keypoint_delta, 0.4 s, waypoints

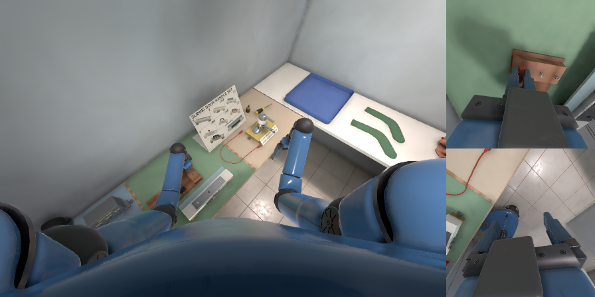R 341 716 406, 0 100 0, 100 0 10, 94. L -226 865 378, 0 100 0, 71 0 -70, 13. Base. Camera 1684, 0 86 52, 100 0 0

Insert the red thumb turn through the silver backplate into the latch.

R499500500 L500491500491499510509499492 B500500500
